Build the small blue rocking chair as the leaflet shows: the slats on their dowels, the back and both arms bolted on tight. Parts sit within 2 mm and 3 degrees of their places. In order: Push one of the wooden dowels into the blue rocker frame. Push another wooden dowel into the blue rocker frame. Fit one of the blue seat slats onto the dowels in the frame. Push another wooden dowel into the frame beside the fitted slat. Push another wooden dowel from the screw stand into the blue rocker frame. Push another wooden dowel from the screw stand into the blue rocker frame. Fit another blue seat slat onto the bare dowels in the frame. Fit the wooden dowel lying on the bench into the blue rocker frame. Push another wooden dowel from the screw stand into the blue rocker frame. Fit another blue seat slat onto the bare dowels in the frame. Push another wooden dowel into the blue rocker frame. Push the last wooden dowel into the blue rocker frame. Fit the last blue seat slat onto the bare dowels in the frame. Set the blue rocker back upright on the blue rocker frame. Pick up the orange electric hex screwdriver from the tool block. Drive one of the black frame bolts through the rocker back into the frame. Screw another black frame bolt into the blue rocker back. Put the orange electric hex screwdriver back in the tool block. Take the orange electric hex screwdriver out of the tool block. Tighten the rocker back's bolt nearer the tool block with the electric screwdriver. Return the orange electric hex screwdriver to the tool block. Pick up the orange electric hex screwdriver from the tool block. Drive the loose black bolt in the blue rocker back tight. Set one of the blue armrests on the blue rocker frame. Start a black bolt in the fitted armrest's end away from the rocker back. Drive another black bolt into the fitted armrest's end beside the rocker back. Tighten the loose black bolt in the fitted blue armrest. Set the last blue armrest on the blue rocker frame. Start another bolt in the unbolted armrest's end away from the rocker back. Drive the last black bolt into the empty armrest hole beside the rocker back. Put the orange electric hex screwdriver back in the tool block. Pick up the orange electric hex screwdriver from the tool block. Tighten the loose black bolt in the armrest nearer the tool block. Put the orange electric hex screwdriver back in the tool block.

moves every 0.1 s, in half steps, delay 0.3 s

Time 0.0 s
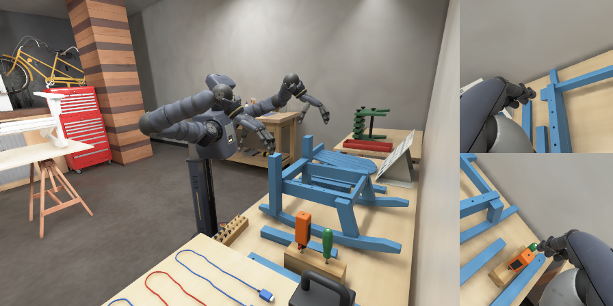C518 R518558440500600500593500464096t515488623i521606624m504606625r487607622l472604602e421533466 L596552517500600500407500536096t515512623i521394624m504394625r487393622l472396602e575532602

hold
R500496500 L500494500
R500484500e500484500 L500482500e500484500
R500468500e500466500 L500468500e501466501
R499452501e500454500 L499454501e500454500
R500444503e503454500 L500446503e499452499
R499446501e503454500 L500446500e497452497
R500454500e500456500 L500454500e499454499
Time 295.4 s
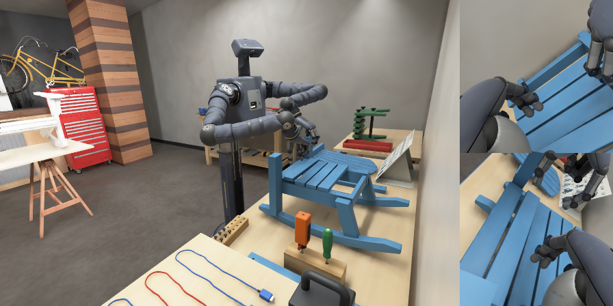C518 R567588488499600500579501561058t515511624i524583625m506583625r490540566l478539560e473550482 L591574521502600497425503566053t515487625i524420625m506420626r490460566l479461559e633519592

R501508501499538501500 L506474506
R500510500500538500500 L501492501
R500508500500536500500
R499508501500536500500
R500508503500538500500
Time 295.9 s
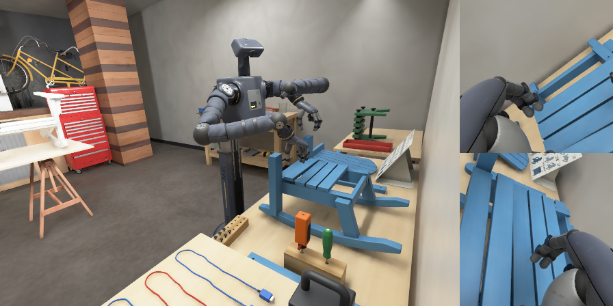C518 R567591488498600500595502530058t515511624i524583625m506583625r490540566l478539560e467550483 L594561524502600498425503566053t515487625i524420625m506420626r490460566l479461559e635514595

R500508503500538500500
R501508501499538501500
R500508500499538501500
R499508501501538501500
R500508503501536501500
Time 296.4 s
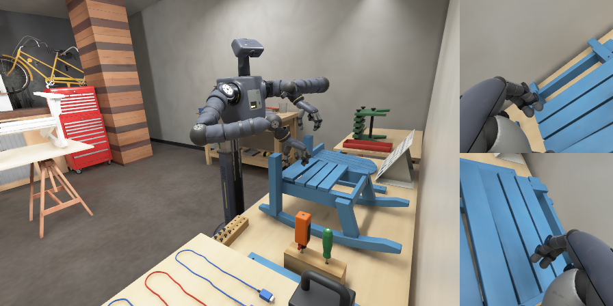C518 R567593488498600501600502497058t515511624i524583625m506583625r490540566l478539560e465552485 L593561524502600498425503566053t515487625i524420625m506420626r490460566l479461559e635514595

R500508503499536501500
R500508500499538501500
R501508501500538500500
R500510503500538500500
R499514507499536501500
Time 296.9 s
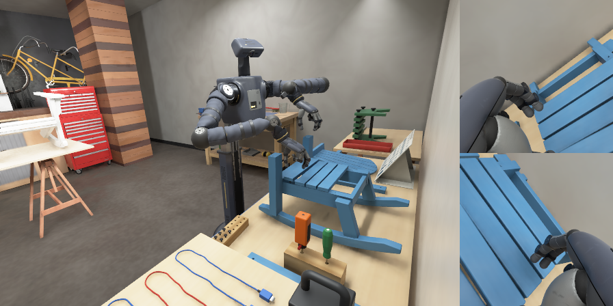C518 R567595488498600501593503463058t515511624i524583625m506583625r490540566l478539560e466557487 L593561524502600498425503566053t515487625i524420625m506420626r490460566l479461559e635514595

R497520514500532503500
R494528525500520503500
R494532531
R496522521
hold
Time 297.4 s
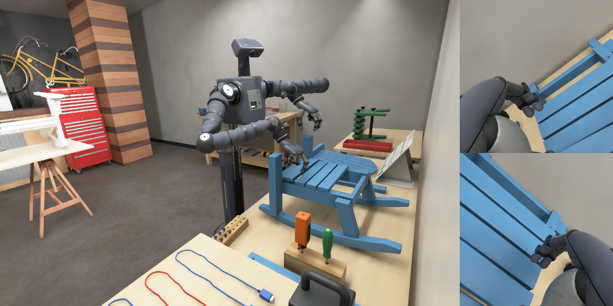C518 R567599491497600502577504436058t515511624i524583625m506583625r490540566l478539560e470564491 L593561524502600498425503566053t515487625i524420625m506420626r490460566l479461559e635514595

hold
R500500500
R500502500
R500510500
R499520501
R499524501
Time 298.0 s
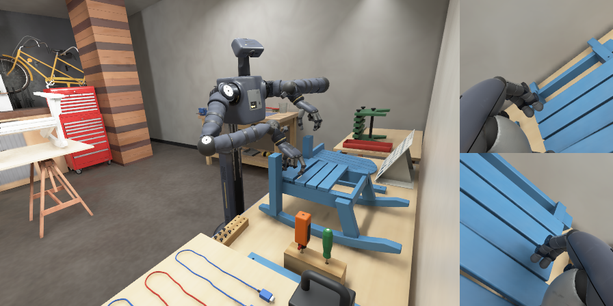C518 R566603494497600502576504435058t515511624i524583625m506583625r490540566l478539560e470566492 L593561524502600498425503566053t515487625i524420625m506420626r490460566l479461559e635514595

R500522500
R504512496e501498499
R506504494
R507504493m500500501
R507504493
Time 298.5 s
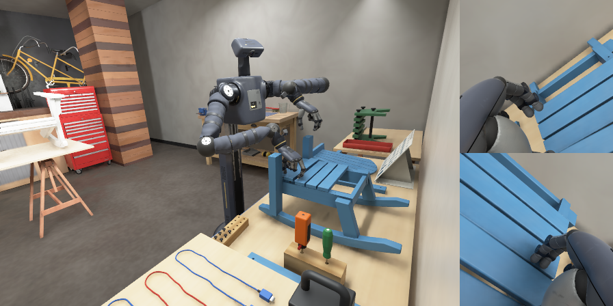C518 R566607494497600502576503435057t515511624i523582625m506583625r490540566l478539560e470567493 L593561524502600498425503566053t515487625i524420625m506420626r490460566l479461559e635514595

R507504493
R506504494i500503500
R504504496
Rm500503500
R499494501
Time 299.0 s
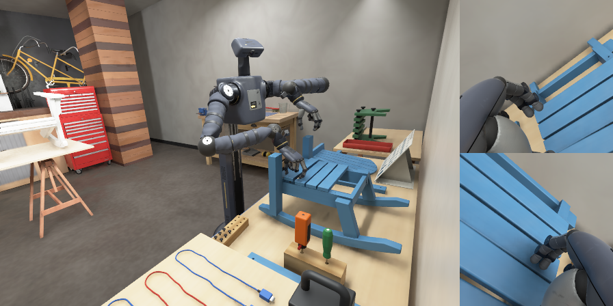C518 R568607493497600502576503435057t515510624i524582625m506581625r490540566l478539560e471567493 L593561524502600498425503566053t515487625i524420625m506420626r490460566l479461559e635514595

R494482503i501502501m500504501
R494474503i500500501m500501500
R496476504i500499500
R497484503m500499500
Rm500499500
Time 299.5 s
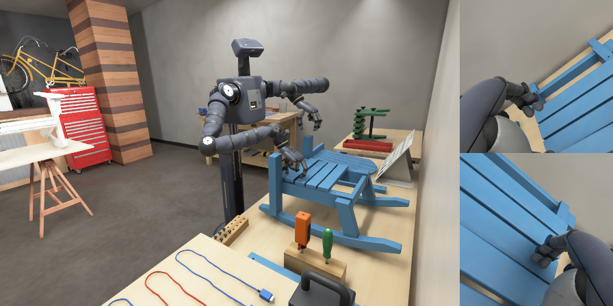C518 R568605493497600502576504435060t515510624i524585626m506584626r490540566l478539560e471566492 L594561524502600498425503566053t515487625i524420625m506420626r490460566l479461559e635514595

hold
hold
R501500501501490499500t500508500i500492500m500492500 L503510503500510500500t500492500i499508501m500509500
R500498503501478499500t500512500i500488500m500488500 L503520506501522499500t500488500i499512501m500513500
R500498503499470499500t500512500i500488500m500488500 L504530507500530500500t500488500i500512500m500513500e520508534
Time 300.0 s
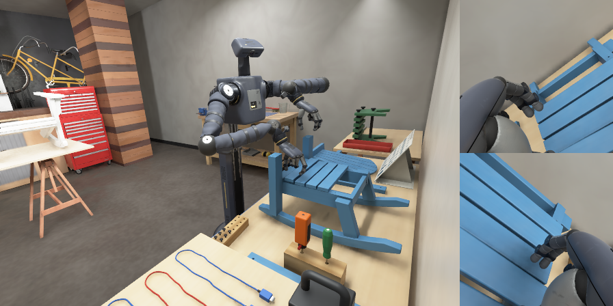C518 R567603493497600502576504435058t515510624i524583625m506583625r490540566l478539560e471565492 L593561524502600498425503566053t515487625i524420625m506420626r490460566l479461559e635514595

R501500501499464499500t500511500i500488500m500488500 L506534508500536500500t500489500
R503502503500462500500t500510500i500490500m500493500 L507534510500538500500t500494500i500507500m500506500
R501500501501462499500t500508500i500495500m500495500 L506534508501538501500t500496500i500505500
R500498503501462499500t500504500i500496500m500496500 L506534508501538501500t500498499i500502499m500502499
R500500503501462499500t500501499m500498499 L506536508500538500500t500491498i499504499m500505498r500500499l500499499
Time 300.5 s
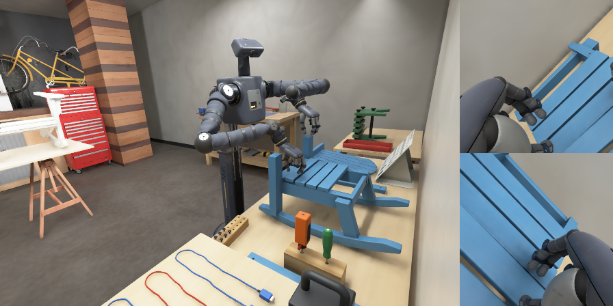C518 R567603493497600501591503458026t515526625i524566626m506567625r490540566l478539560e467560489 L595568526502600498445503584024t515472625i524434626m506434626r490460566l479461559e639517604

R501500504501462499500t500501499i500497499m500498499r500500499l500500499 L506536508500538500500t500498499i500502499m500502499r499500500l500500501
R500500503499464499500t500502500i500499500r499500500 L506534508500538500500t500493498i499505499m500504499r500500499l500500499e511508537
R500500503499464499500t500502500r500500499 L508536508500538500500t501489496i499507498m500506498r500500497l501500497
R500500503501462499500l501500499 L508534508500536500500l501499497
R501500501501462499500t500500501m500500501r500500501l501500501 L506536508501536501500t499506502i501496501m500496501r500500502l500500502
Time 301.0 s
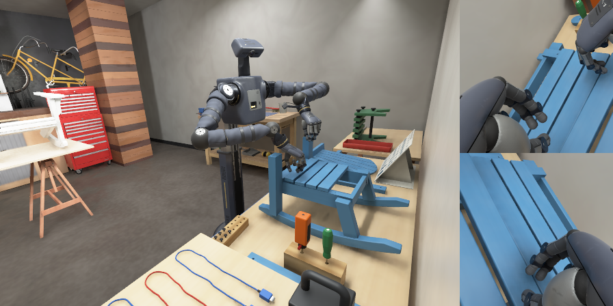C518 R568602494498600501600502492017t515531624i524562625m506563625r490540565l478539559e465555487 L596577528501600498478502597012t515467623i523440624m506439624r490460565l478461559e643521614

R501500501500462500500t500499500 L506534508501538501500i501493502r500500502l500500502
R500500503500462500500l500500501 L506536508501538501500r500500502
R500500503501462499500 L507534507500538500500m500498501r500500501l500500501
R501500501500462497500 L506534508500538500500
R501500501499462499500 L506534508500538500500
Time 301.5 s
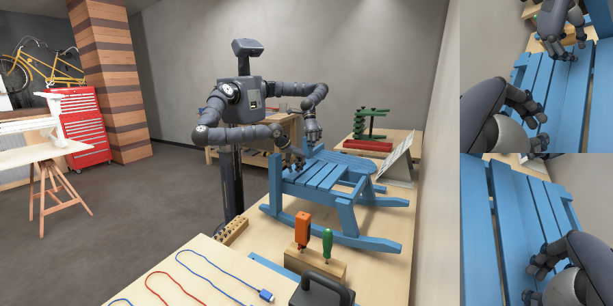C518 R568603495498600500597502526017t515531624i524562626m506563626r490540566l479539560e467552485 L598587530500600499512501599015t515468624i524438625m506438625r490460565l479461559e645523621

R500500503500462500500 L506534508500538500500e499492493
R501500504500462500500 L506536508501538499500
R501500501500462500500 L507534507501538499500
R501500501501464499500 L506534508501536501500
R500500503501470499500 L504528507500532500500
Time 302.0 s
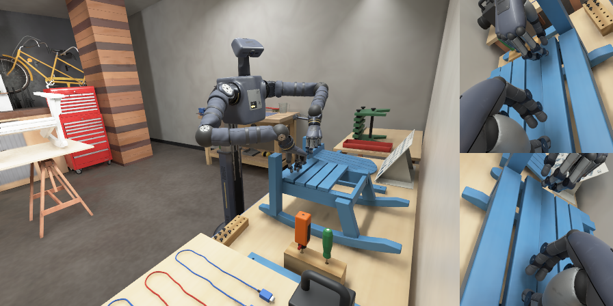C518 R568603496499600500582501558017t515531624i524562626m506563626r490540566l479539560e472553484 L599596532500600499545501589017t515469624i524438625m506437625r490460566l478461560e645522621

R500502503500476500500 L503522506500524500500
R499510501 L500520503500514500500
R499518499500496500500 L501522501
R500522500 L500522500
R500524500 L500522500
